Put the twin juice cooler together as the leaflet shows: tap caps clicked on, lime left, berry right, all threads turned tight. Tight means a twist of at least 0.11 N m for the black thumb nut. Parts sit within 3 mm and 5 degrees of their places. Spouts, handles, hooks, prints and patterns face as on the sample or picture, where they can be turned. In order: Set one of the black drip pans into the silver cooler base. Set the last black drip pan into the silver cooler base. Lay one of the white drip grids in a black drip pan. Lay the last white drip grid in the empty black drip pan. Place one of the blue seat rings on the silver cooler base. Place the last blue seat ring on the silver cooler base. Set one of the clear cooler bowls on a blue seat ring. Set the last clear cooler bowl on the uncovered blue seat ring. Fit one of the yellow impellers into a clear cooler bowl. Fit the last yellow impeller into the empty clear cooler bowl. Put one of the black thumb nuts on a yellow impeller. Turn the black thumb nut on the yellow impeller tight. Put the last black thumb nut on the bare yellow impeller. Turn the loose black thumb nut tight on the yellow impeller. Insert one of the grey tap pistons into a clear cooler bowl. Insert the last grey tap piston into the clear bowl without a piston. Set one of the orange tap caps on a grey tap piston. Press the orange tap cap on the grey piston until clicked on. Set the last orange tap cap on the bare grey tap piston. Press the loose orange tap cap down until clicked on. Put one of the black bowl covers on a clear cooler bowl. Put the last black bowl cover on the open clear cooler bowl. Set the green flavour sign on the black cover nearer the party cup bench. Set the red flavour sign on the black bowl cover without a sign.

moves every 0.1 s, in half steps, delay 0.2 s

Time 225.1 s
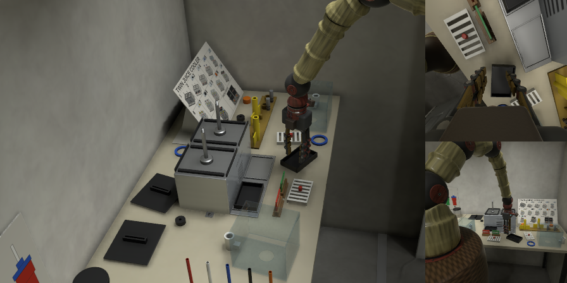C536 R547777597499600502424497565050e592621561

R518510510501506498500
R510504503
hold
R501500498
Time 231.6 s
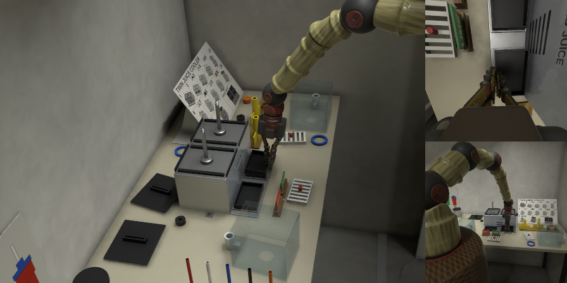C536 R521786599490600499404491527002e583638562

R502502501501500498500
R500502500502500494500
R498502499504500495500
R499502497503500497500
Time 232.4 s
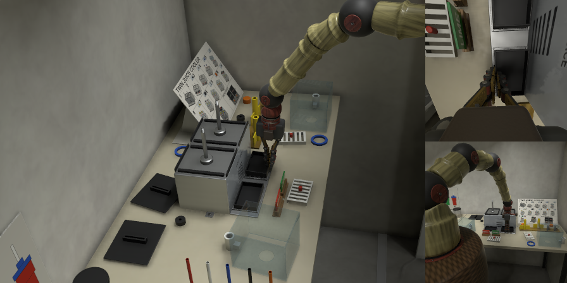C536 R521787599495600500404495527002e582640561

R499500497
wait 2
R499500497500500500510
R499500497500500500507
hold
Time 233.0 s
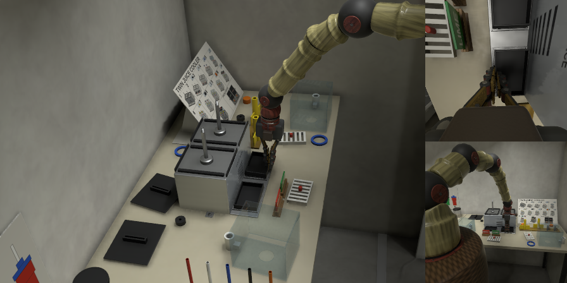C536 R521787599495600501404495527002e582641561

hold
hold
hold
hold
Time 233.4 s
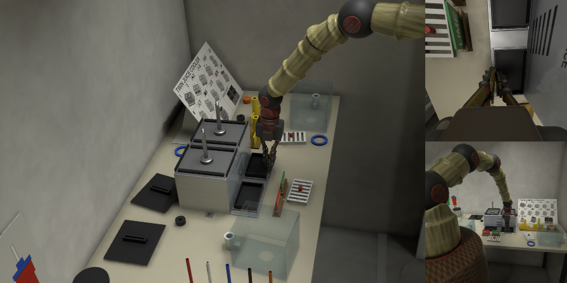C536 R521788599495600500404495527009e582641561

hold
R501484498
R502472501500500500537
R508466515
R518470531501500498500
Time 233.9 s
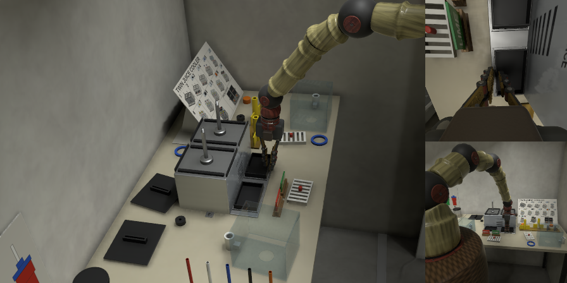C536 R521787599495600500404495527013e582640561

R531472556
R543472576499500497500
R550478593499500496500
R554488601
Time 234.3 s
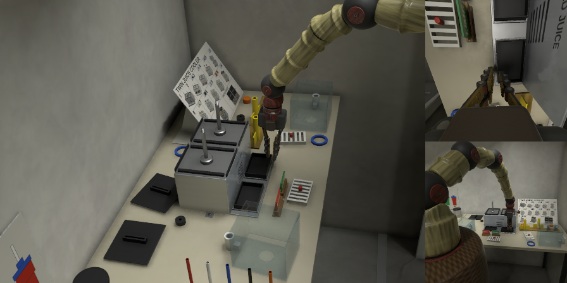C536 R525780606495600501404495527014e586636564

R556494603501500496500
R556496597
R546496581501500496500
R535498563
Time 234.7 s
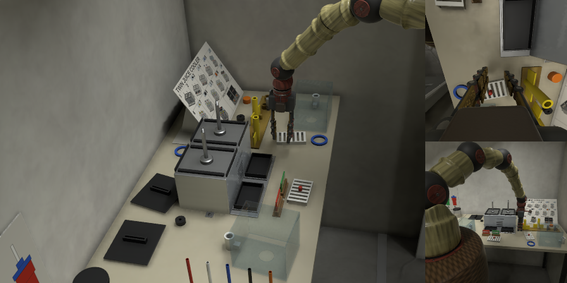C536 R537777629498600500404498527046e594637575

R523508541
R516516524
R507516511
R503512505
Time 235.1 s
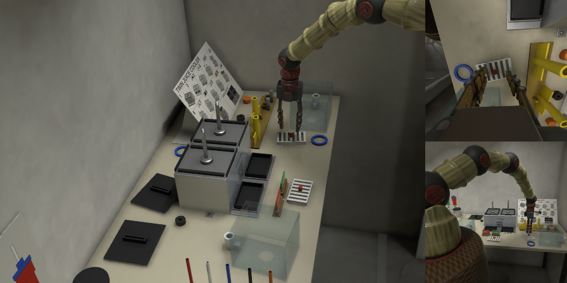C536 R545778644499600500404499527050e599642583

hold
R501500498
hold
hold
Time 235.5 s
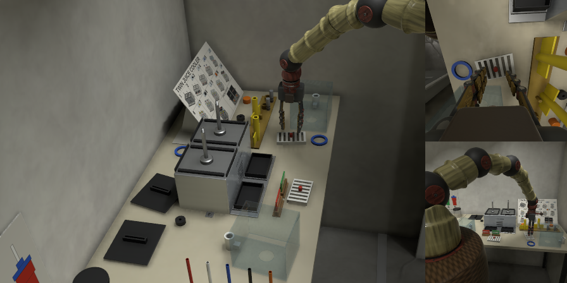C536 R546780646499600500404499527050e599645584

hold
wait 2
R499514497500500500476
R499528497
R501534496
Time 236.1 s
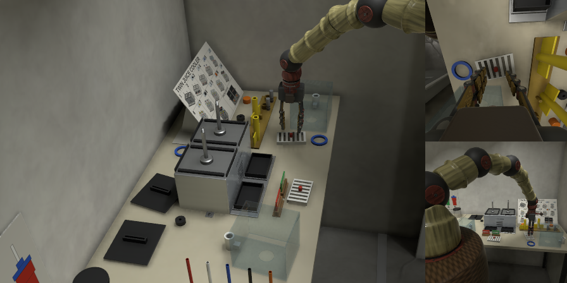C536 R547780646499600500404499527050e599645584

R499526497
R499514497
hold
R501496498
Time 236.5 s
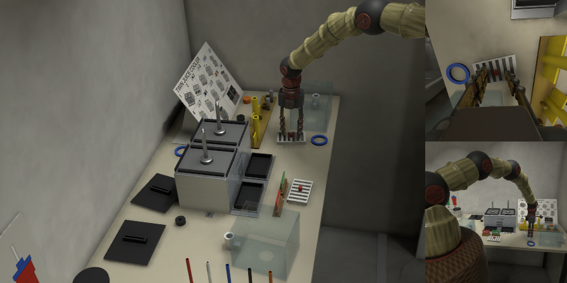C536 R547788646499600500404500527044e599651585

R501498496501502498476
hold
R499498497500500500500
hold
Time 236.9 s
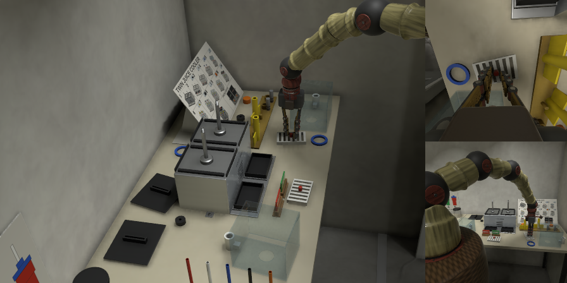C536 R546787646500600500404500528019e599651585

hold
hold
hold
hold
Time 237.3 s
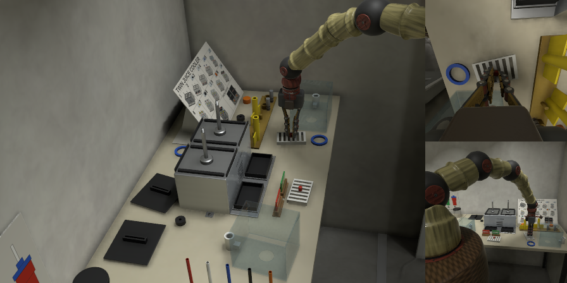C536 R547787646500600500404500527012e599652585

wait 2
R497488495500502500500
R495476490500506500500
R490470478500520500500
R485472462500534500500
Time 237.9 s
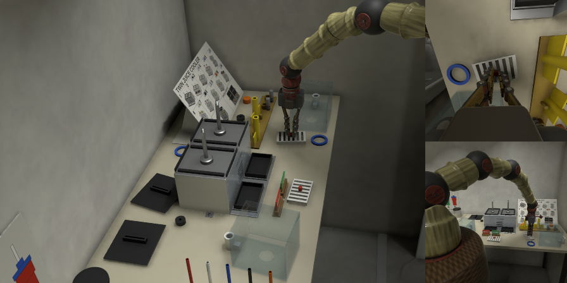C536 R546787645500600500404500528012e599651585

R474468444501552498500
R464460428501568498500
R464458422500574500500
R463462423498574499500
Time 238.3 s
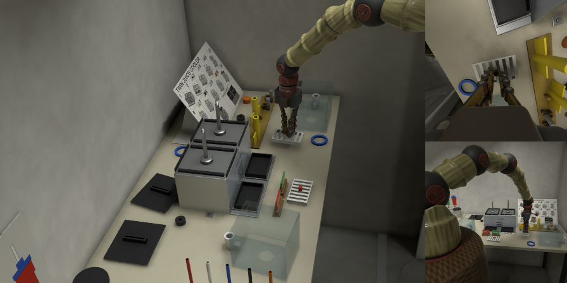C536 R542779636500600501418499557012e597643580

R462476427498572499500
R457492430498572499500
R447500429498580499500
R439504428500586500500
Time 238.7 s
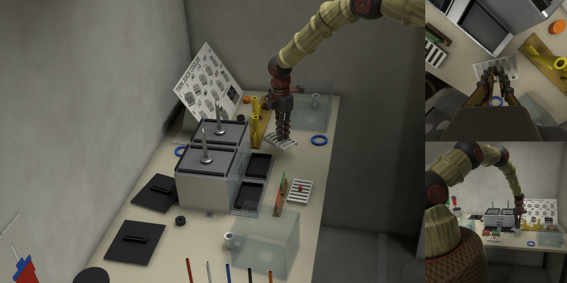C536 R533773620500600501460499592012e592633571

R434508435500580500500
R437514447499570502500
R450514465499552502500
R465512478500534500500
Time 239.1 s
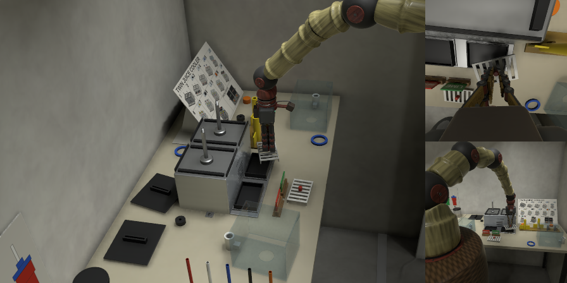C536 R520774605500600501520499598012e584635562

R477506487499520502500
R488502492499512502500
R495500496
hold
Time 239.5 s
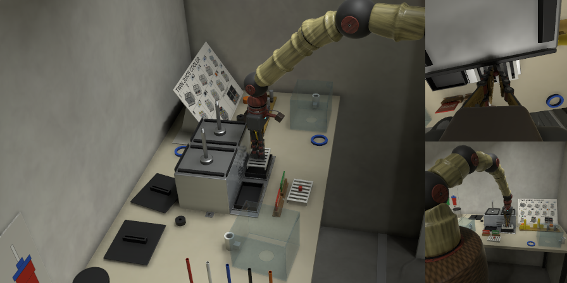C536 R513777601500600500542500591012e580640559

hold
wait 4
R501508498
R501514498
R501516496502502501500
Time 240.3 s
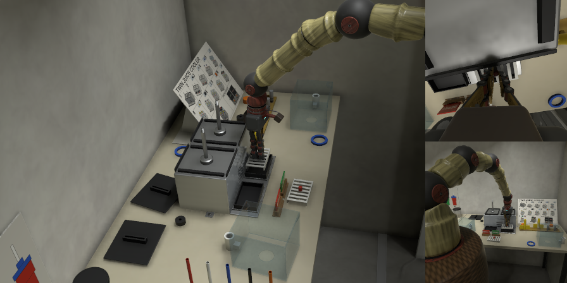C536 R513777601500600500543500590012e580641559

R499512497
R499510497
R499508497
Re495494509
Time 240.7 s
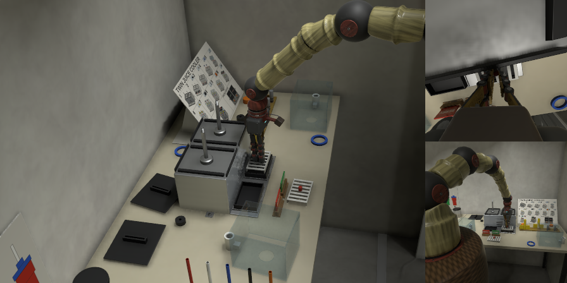C536 R513780601499600501544500590012e579643559

hold
hold
hold
R499508497
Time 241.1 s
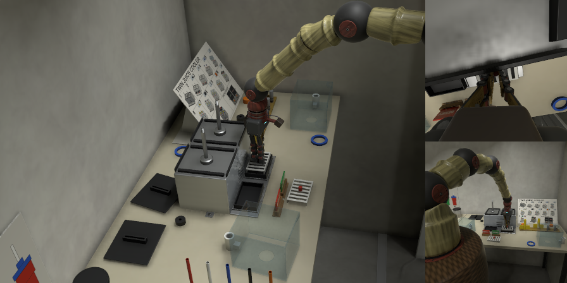C536 R513781601499600501544500590012e579643560

R499516497
R501518498
R501512498
hold
R499502497
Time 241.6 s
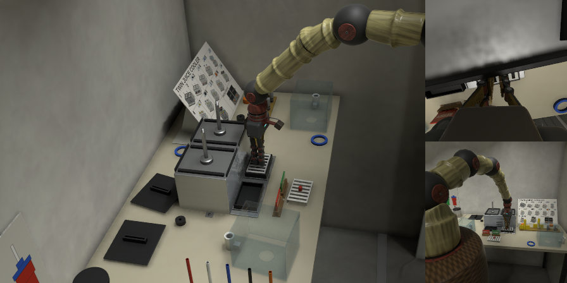C536 R513784601500600501544500590012e578646560

R499500497
hold
R499500497500500500510
R499500497500500500509
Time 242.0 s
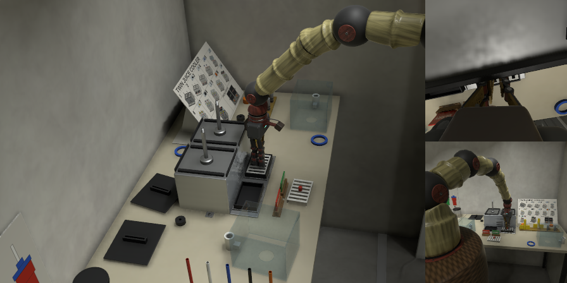C536 R513785601499600501544500590012e578646560

hold
hold
hold
hold
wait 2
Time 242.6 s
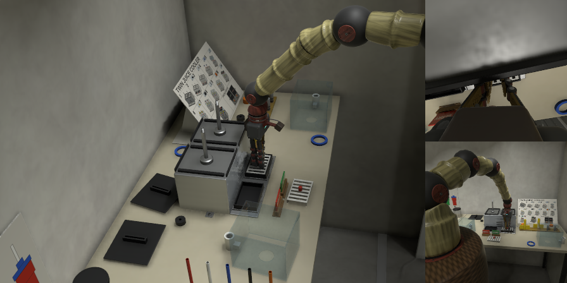C536 R513785601499600500544500590021e578647560

R501484498
R502468494500500500529
R509462486500498500500
R521464473
R537458455501496498500
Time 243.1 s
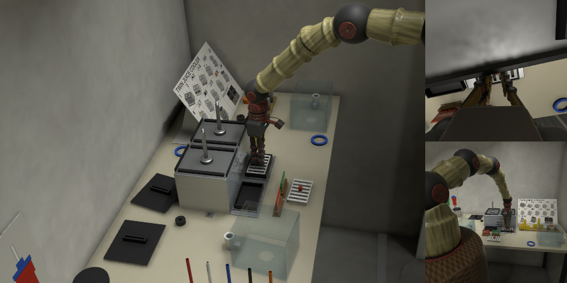C536 R513782601499600501544500590021e579643560

R553452437501494498500
R567460420501494498500
R576470411499492497500
R576486413499492497500
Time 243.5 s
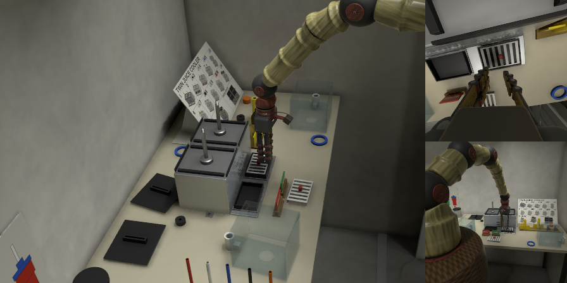C536 R521773592499600501541499591041e582628555

R569502421498494499500
R561524433499494497500
R548540446499494497500
R533546460
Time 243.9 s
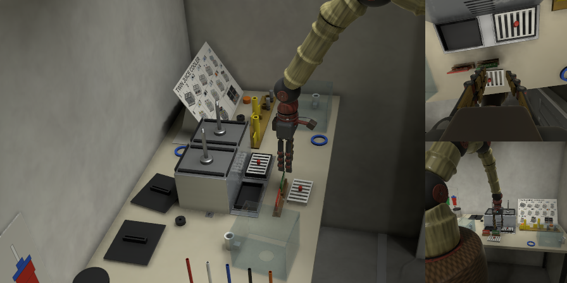C536 R537769574499600501536499593050e587614547

R518540476
R508528488
R502516492500498500500
R501506496
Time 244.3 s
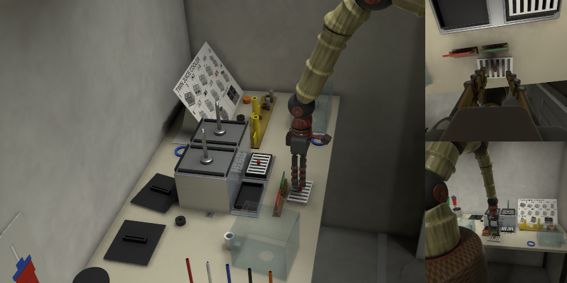C536 R545778565500600501534500594050e586616544

hold
hold
hold
hold
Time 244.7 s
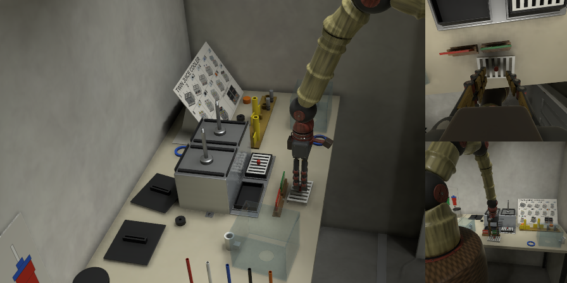C536 R546780564500600501533500594050e586618544

hold
R497502501
hold
R498502499
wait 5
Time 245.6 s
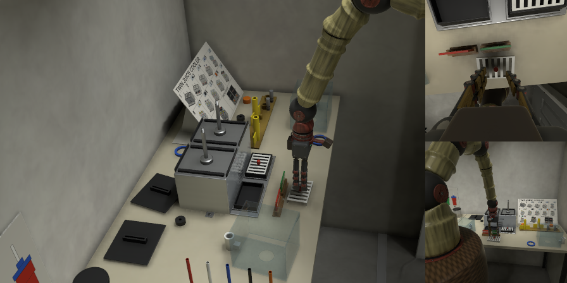C536 R546780564500600500533500594050e585618544

R498516499500500500476
R498530499
R498534499
R498526499
R499516497
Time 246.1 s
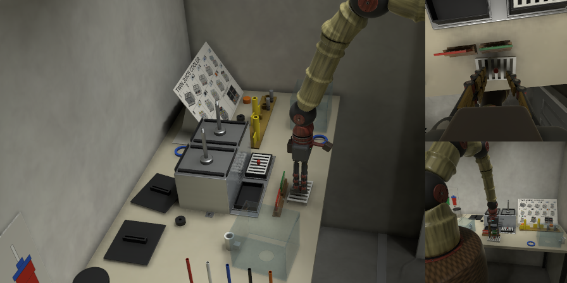C536 R546784564500600500533500594050e584621545

hold
R498500499
R498500499500500500477
hold
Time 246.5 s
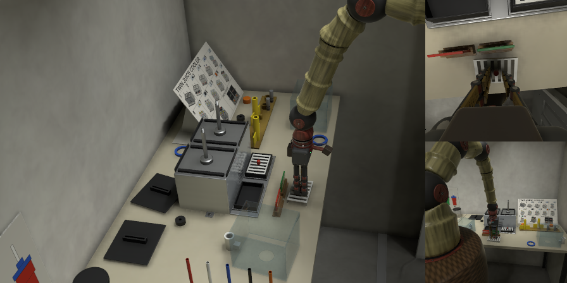C536 R546787564500600500533500594026e583624545

R498500499
hold
hold
hold
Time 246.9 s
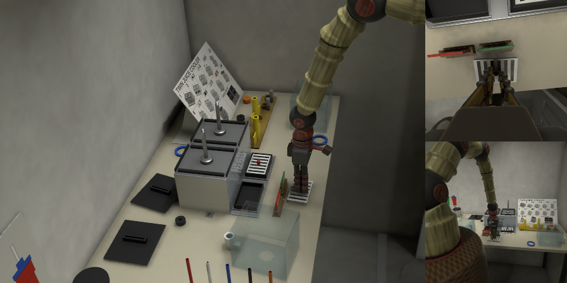C536 R546787564500600500533500594012e583624545

hold
hold
hold
hold
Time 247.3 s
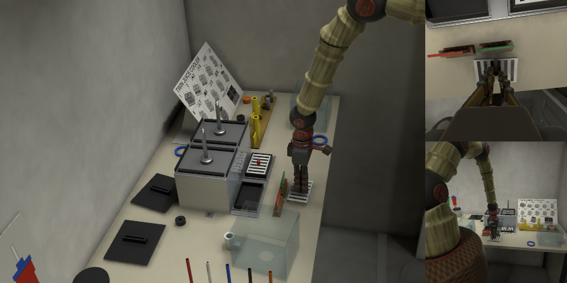C536 R546787564500600500533500594012e583624545

R498484499
R498464499
R498440499
R497426497
R489424496
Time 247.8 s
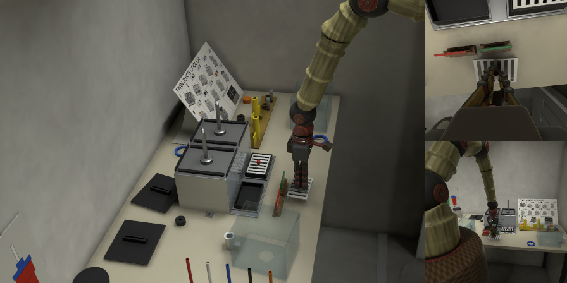C536 R546782564499600500533500594012e585620545

R480436496
R461458496501498498500
R442478497
R420492494498496499500
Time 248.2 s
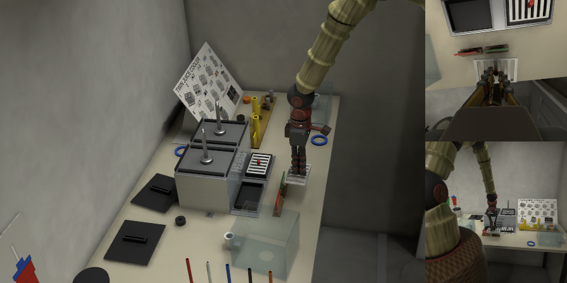C536 R544768564499600501533500594012e589609542

R404500493
R396510490500496500500
R396520490501494503500
R406534492
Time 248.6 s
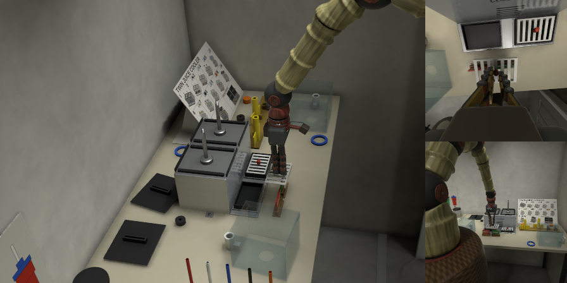C536 R528765563500600500531500595012e584613539

R422546494499496502500
R443544495
R461532496
R478518497
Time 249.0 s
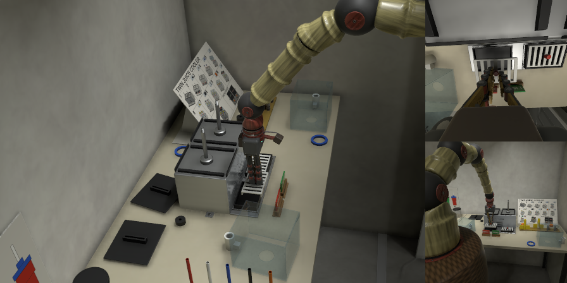C536 R506773561501600500527500596012e574628537

R488510498
R494506498
hold
hold
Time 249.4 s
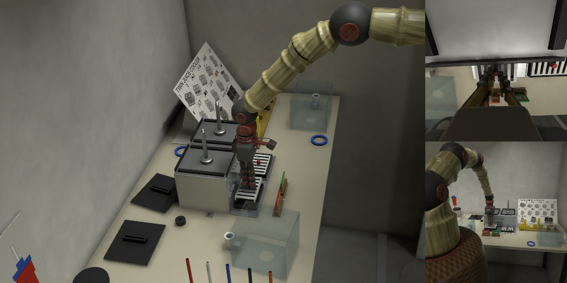C536 R502777561500600500527500596012e571635537

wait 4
R498508499
R498516499502498501500
R500518500
R501514498500500500500
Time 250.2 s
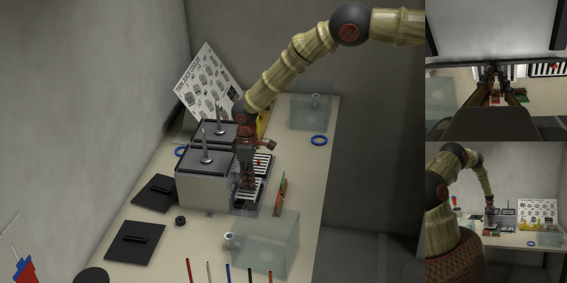C536 R502777561500600500527500596012e571635537

R499512497
R498510499
hold
hold
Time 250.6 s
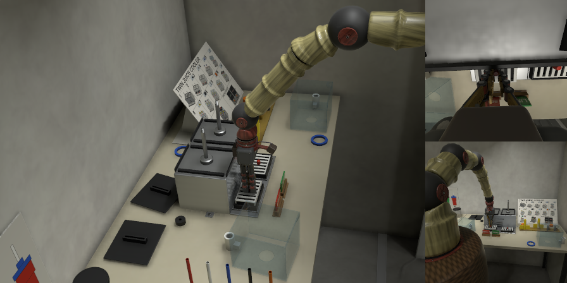C536 R502780561500600500527500596012e571638537

hold
R499500497
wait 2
R498510499
R498518499
R499518497
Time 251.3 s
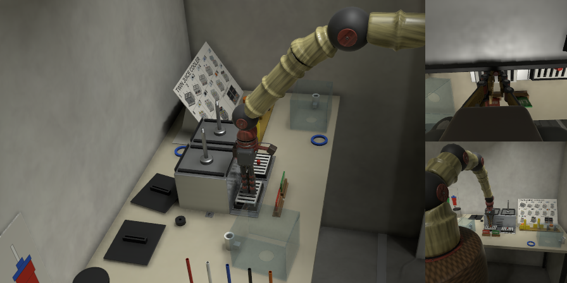C536 R502781561500600500527500596012e570638537

R498512499
R499508497
R499504497
hold
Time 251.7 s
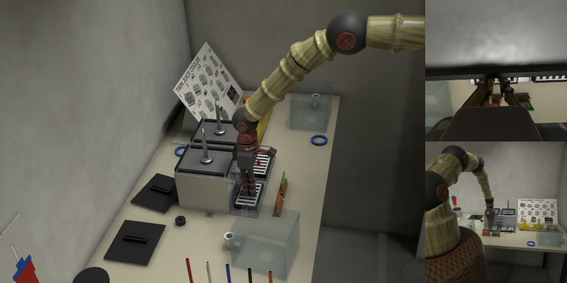C536 R502785561500600500527500596012e570641537

hold
R500502500500500500510
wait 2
R499502497
hold
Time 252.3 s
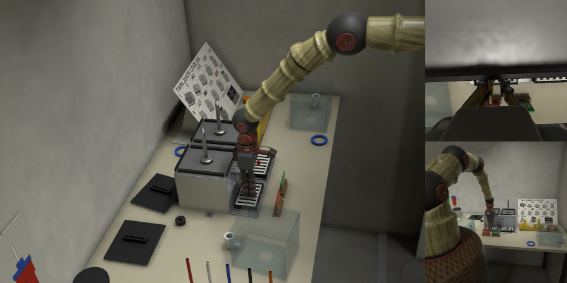C536 R502785561499600500527500596012e570641538

hold
hold
hold
R498488499
R498474499
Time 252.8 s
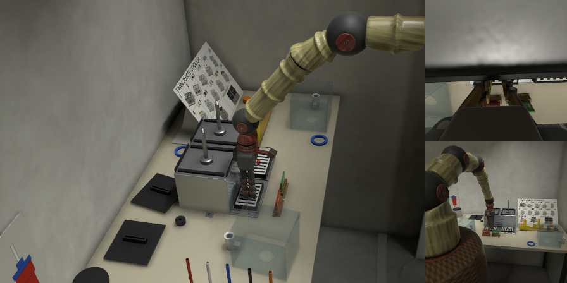C536 R502785561499600500527500596022e570641537

R498460499
R499456497
R499460497
R501474498
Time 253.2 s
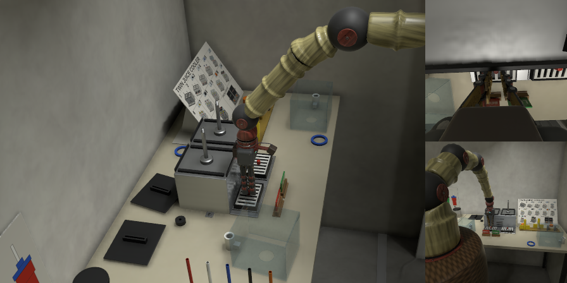C536 R502780561499600500527500596022e571637537

R498488499
R498496499
hold
hold
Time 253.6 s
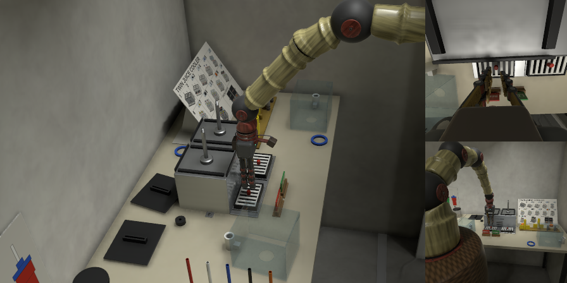C536 R502774561499600500527500596022e572632537

hold
R499500497
R501500496 B502500500
R502502494 B503501500
R502502494 B504501500
R504502493 B504501500
